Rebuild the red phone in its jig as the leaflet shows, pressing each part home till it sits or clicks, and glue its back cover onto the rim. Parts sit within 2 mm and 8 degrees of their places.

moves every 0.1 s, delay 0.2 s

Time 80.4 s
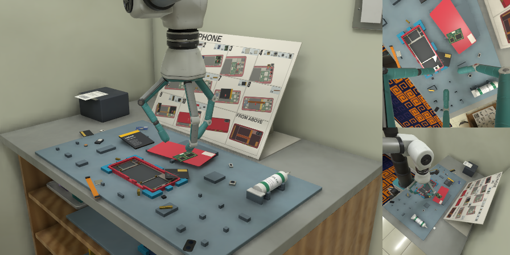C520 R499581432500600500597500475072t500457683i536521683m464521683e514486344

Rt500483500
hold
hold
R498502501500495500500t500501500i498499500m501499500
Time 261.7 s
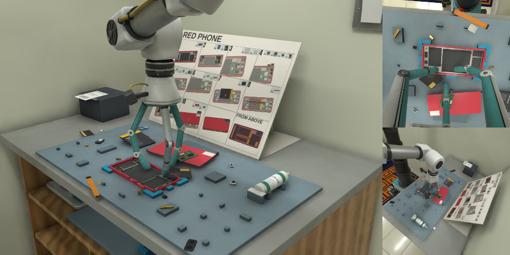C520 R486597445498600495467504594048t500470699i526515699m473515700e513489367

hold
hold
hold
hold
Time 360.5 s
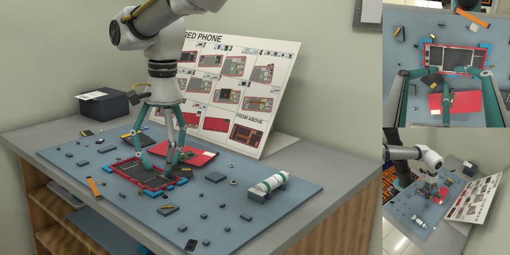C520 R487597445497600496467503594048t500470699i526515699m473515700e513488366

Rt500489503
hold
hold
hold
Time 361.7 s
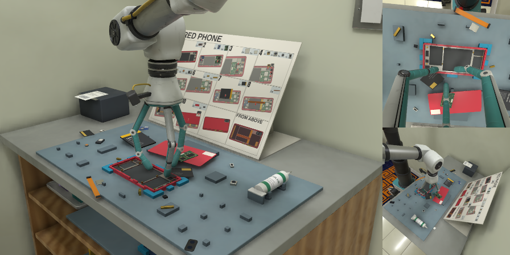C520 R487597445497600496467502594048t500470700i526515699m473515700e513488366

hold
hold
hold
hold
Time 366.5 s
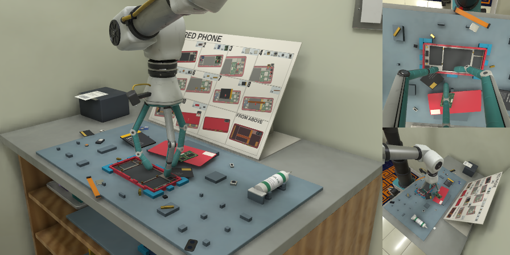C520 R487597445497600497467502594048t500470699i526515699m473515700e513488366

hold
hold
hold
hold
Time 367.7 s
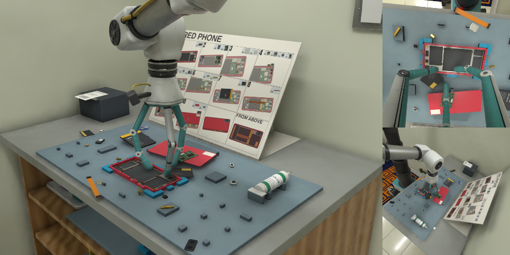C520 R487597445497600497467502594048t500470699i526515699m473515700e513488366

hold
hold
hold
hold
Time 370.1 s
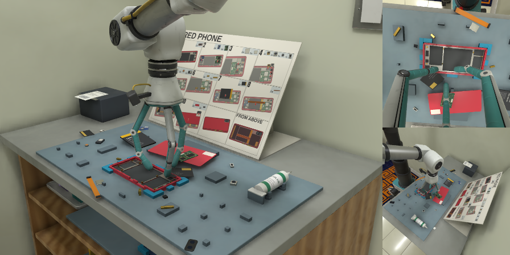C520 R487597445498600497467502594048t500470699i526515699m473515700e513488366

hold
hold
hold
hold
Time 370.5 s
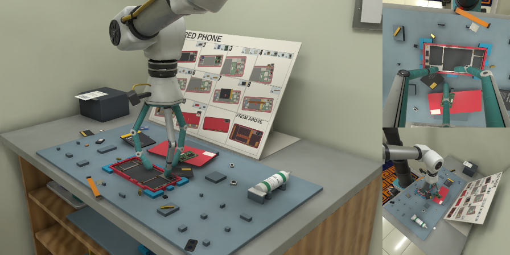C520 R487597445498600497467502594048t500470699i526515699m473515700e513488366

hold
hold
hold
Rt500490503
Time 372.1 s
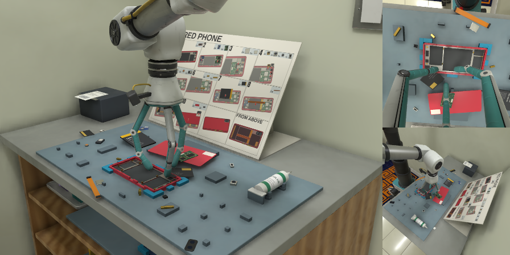C520 R487597445498600496467502594048t500470700i526515699m473515700e513488366

hold
hold
hold
hold
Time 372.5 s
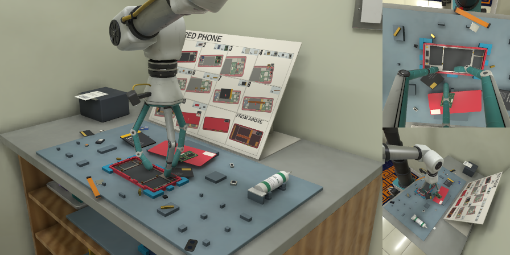C520 R487597445498600496467502594048t500470700i526515699m473515700e513488366

hold
hold
hold
hold
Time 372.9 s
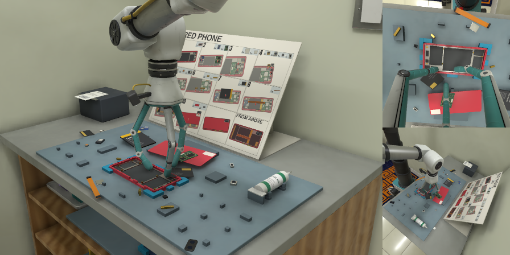C520 R487597445498600496467502594048t500470700i526515699m473515700e513488366

hold
hold
hold
hold
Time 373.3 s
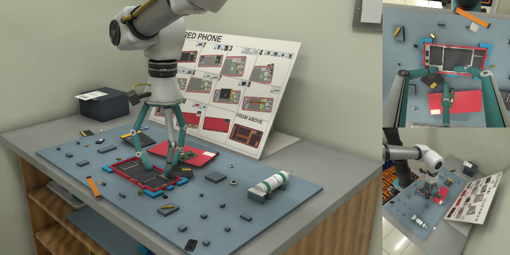C520 R487597445498600496467502594048t500470700i526515699m473515700e513488366

hold
hold
hold
hold
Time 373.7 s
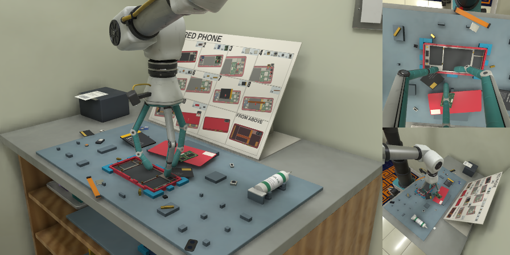C520 R487597445498600496467502594048t500470700i526515699m473515700e513488366

hold
hold
hold
hold
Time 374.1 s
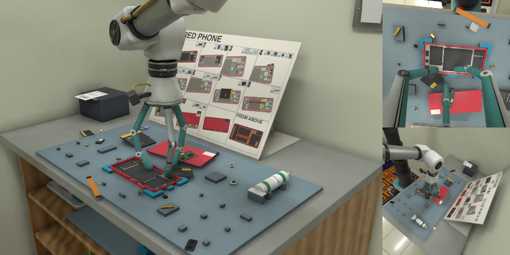C520 R487597445498600496467502594048t500470700i526515699m473515700e513488366

hold
hold
hold
hold
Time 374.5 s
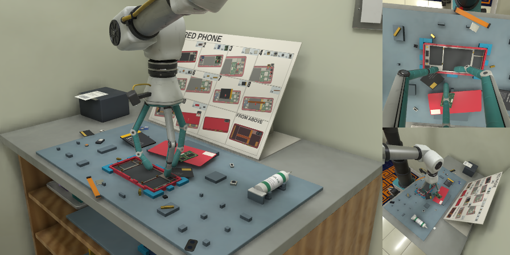C520 R487597445498600496467502594048t500470700i526515699m473515700e513488366

hold
hold
hold
hold
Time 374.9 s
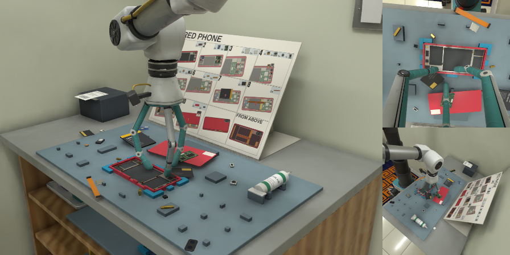C520 R487597445498600496467502594048t500470700i526515699m473515700e513488366

hold
hold
hold
hold
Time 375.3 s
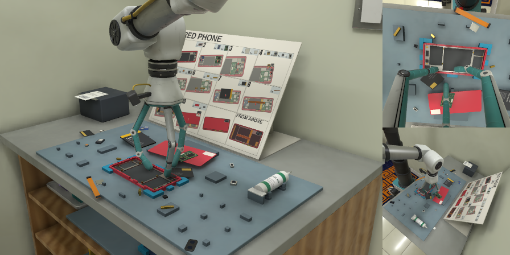C520 R487597445498600496467502594048t500470700i526515699m473515700e513488366

hold
hold
hold
hold
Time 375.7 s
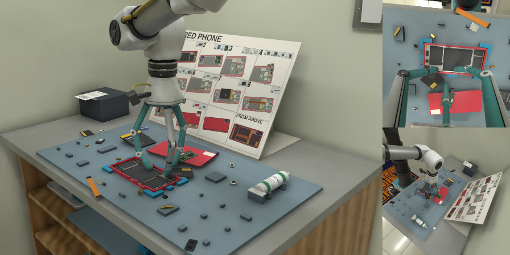C520 R487597445498600496467502594048t500470700i526515699m473515700e513488366

hold
hold
hold
hold
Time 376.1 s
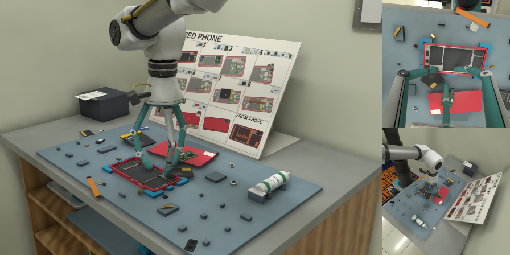C520 R487597445498600496467502594048t500470700i526515699m473515700e513488366

hold
hold
Rt500491502
hold
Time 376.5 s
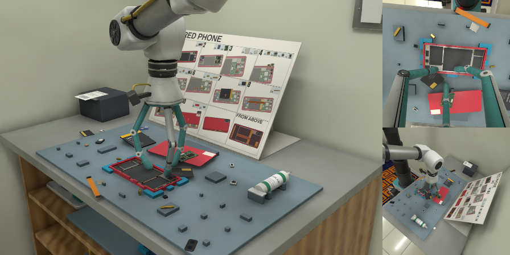C520 R487597445498600496467502594048t500470700i526515699m473515700e513488366

hold
hold
hold
hold
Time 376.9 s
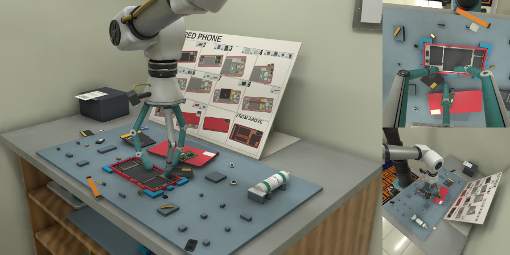C520 R487597445498600496467503594048t500470699i526515699m473515700e513488366

hold
hold
Rt500490503
hold
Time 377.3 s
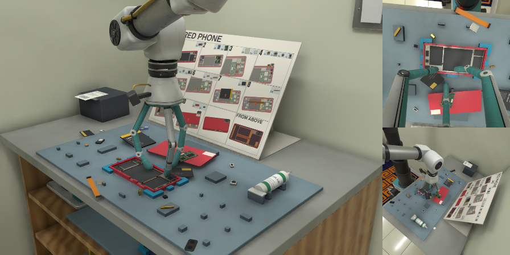C520 R487597445498600496467503594048t500470699i526515699m473515700e513488366

hold
hold
R501510496
hold
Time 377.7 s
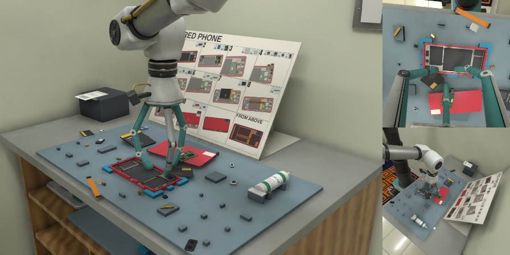C520 R487597445498600496467503594048t500470700i526515699m473515700e513488366

hold
hold
hold
hold
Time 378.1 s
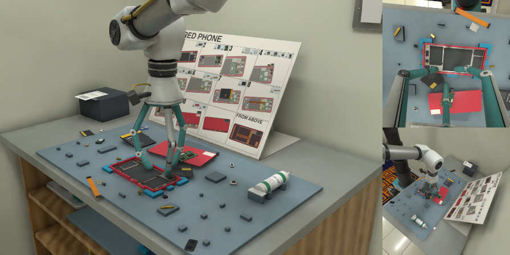C520 R487597445498600496467503594048t500470700i526515699m473515700e513488366

hold
hold
hold
Rt500491502
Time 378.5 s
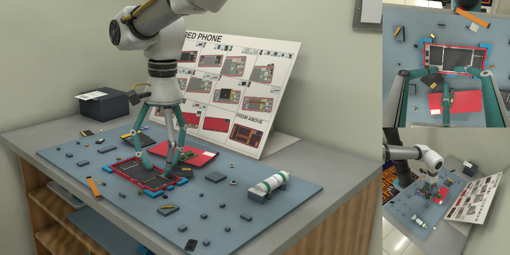C520 R487597445498600496467503594048t500470700i526515699m473515700e513488366

hold
hold
hold
hold
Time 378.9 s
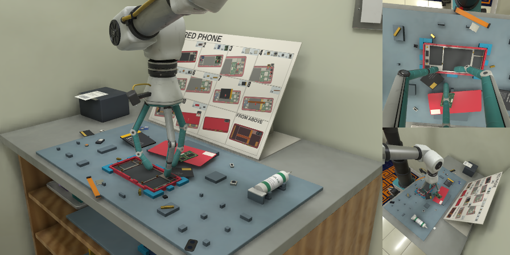C520 R487597445498600496467503594048t500470700i526515699m473515700e513488366

hold
hold
hold
hold
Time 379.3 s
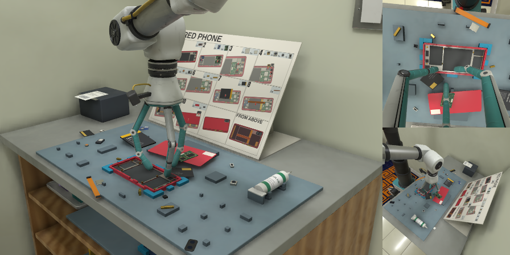C520 R487597445498600496467503594048t500470700i526515699m473515700e513488366

hold
hold
hold
hold
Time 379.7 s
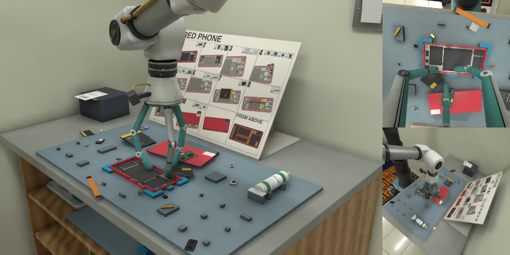C520 R487597445498600496467503594048t500470700i526515699m473515700e513488366

hold
hold
hold
hold
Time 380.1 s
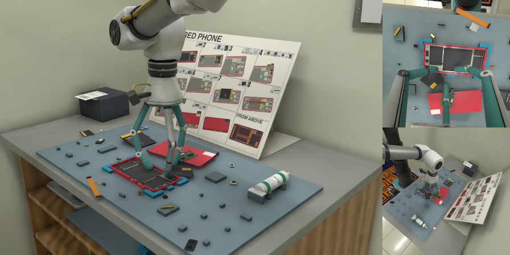C520 R487597445498600496467503594048t500470700i526515699m473515700e513488366

hold
hold
Rt500492502
hold
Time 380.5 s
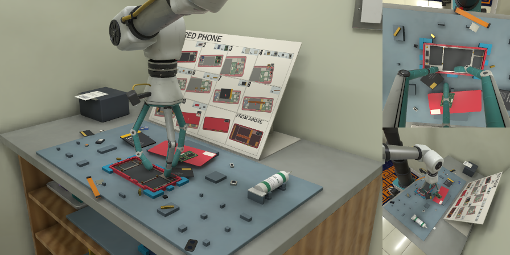C520 R487597445498600496467503594048t500470700i526515699m473515700e513488366

hold
hold
hold
hold
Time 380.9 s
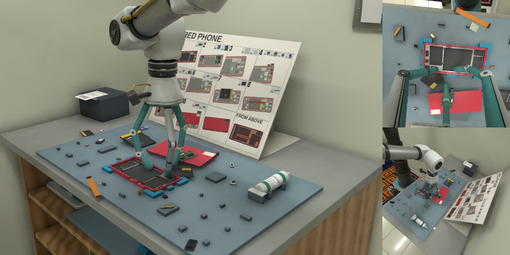C520 R487597445498600496467503594048t500470700i526515699m473515700e513488366

hold
hold
hold
hold
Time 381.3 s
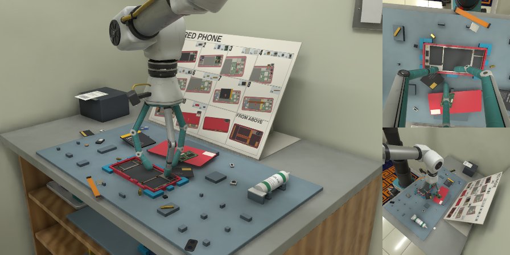C520 R487597445498600496467503594048t500470700i526515699m473515700e513488366

hold
hold
hold
hold
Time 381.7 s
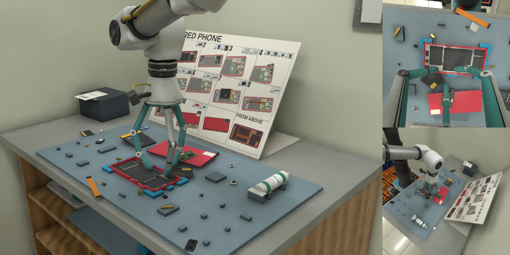C520 R487597445498600496467503594048t500470700i526515699m473515700e513488366

hold
hold
hold
hold
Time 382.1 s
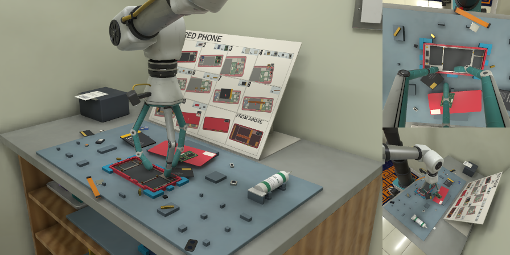C520 R487597445498600496467503594048t500470700i526515699m473515700e513488366

hold
hold
hold
hold
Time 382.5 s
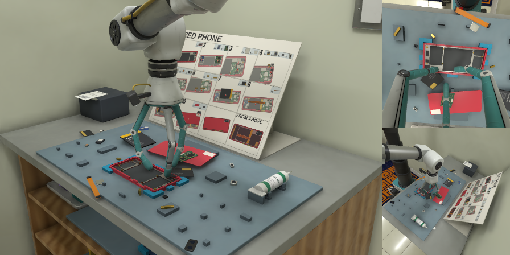C520 R487597445498600496467503594048t500470700i526515699m473515700e513488366

hold
hold
hold
hold
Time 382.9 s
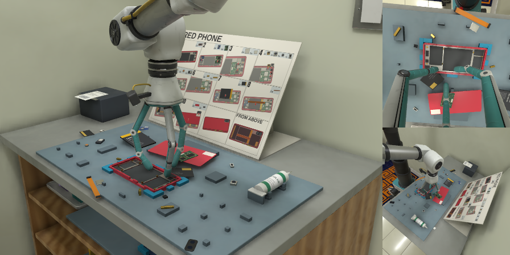C520 R487597445498600496467503594048t500470700i526515699m473515700e513488366

hold
hold
hold
hold
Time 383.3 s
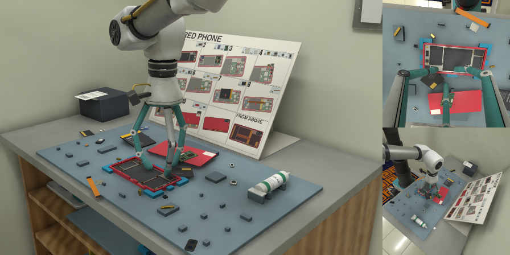C520 R487597445498600496467503594048t500470700i526515699m473515700e513488366

hold
hold
hold
hold
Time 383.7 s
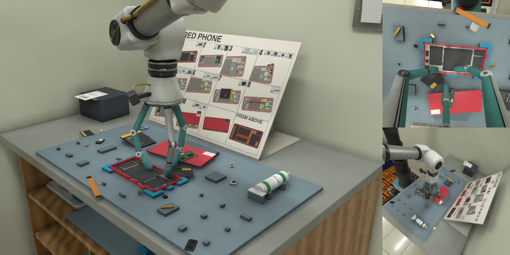C520 R487597445498600496467503594048t500470700i526515699m473515700e513488366

hold
hold
hold
hold
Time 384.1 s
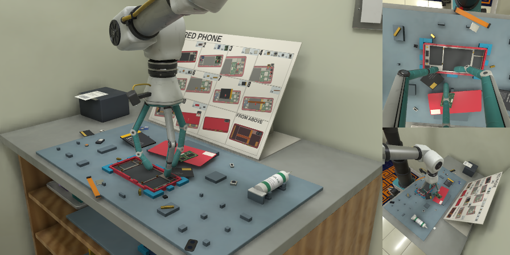C520 R487597445498600496467503594048t500470700i526515699m473515700e513488366

hold
hold
hold
hold
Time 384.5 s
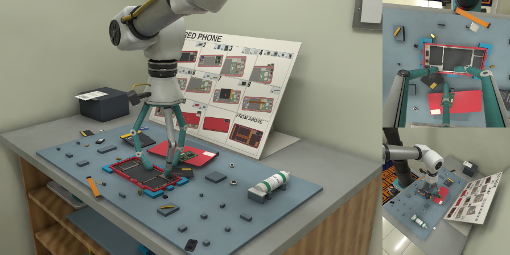C520 R487597445498600496467503594048t500470700i526515699m473515700e513488366

hold
hold
hold
hold
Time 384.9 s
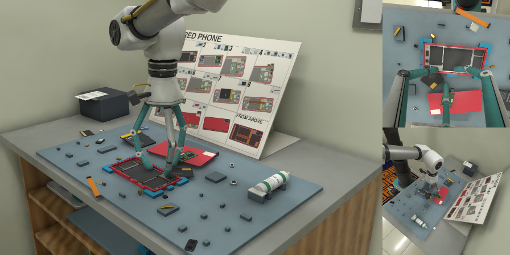C520 R487597445498600496467503594048t500470700i526515699m473515700e513488366

hold
hold
hold
hold
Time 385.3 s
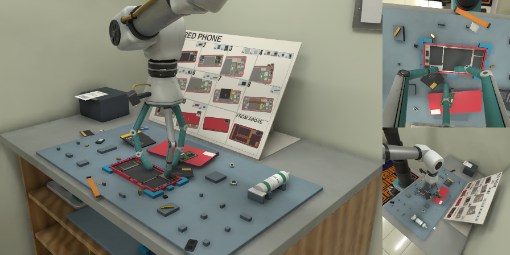C520 R487597445498600496467503594048t500470700i526515699m473515700e513488366

hold
hold
hold
hold
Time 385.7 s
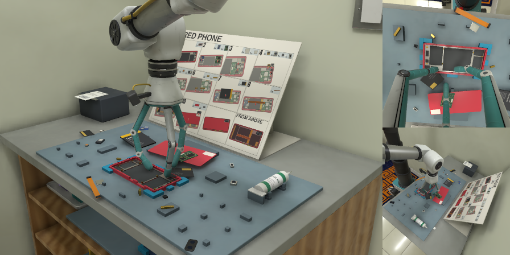C520 R487597445498600496467503594048t500470700i526515699m473515700e513488366

hold
hold
hold
hold
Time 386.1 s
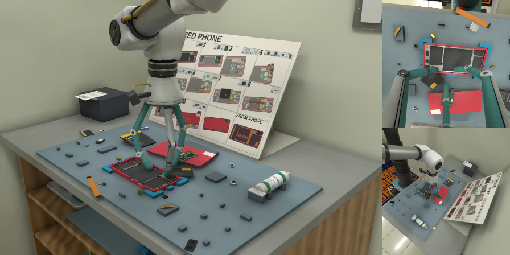C520 R487597445498600496467503594048t500470700i526515699m473515700e513488366

hold
hold
hold
hold
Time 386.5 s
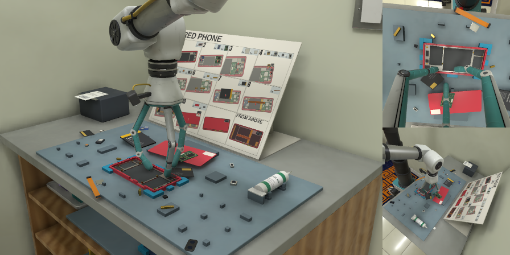C520 R487597445498600496467503594048t500470700i526515699m473515700e513488366

hold
hold
hold
hold
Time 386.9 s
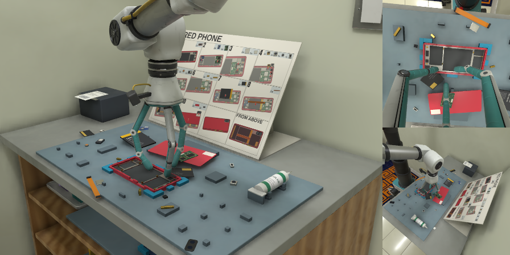C520 R487597445498600496467503594048t500470700i526515699m473515700e513488366

hold
hold
hold
hold
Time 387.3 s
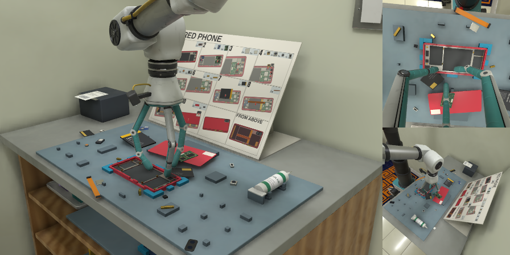C520 R487597445498600496467503594048t500470700i526515699m473515700e513488366

hold
hold
hold
hold
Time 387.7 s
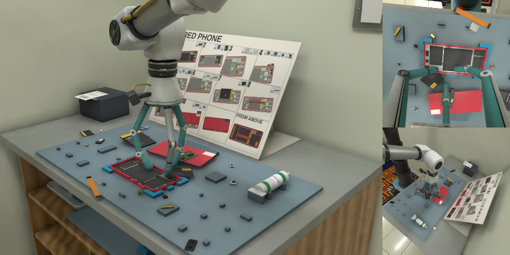C520 R487597445498600496467503594048t500470700i526515699m473515700e513488366

hold
hold
hold
hold
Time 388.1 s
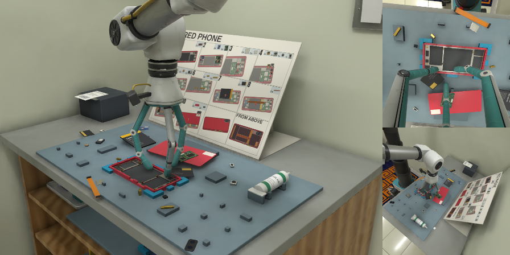C520 R487597445498600496467503594048t500470700i526515699m473515700e513488366

hold
hold
hold
hold
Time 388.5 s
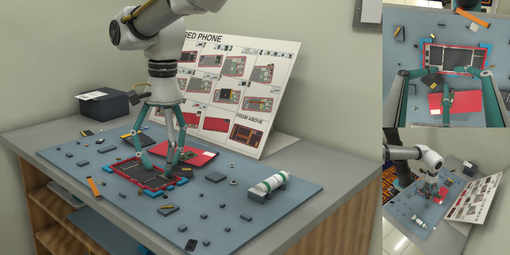C520 R487597445498600496467503594048t500470700i526515699m473515700e513488366

hold
hold
hold
hold
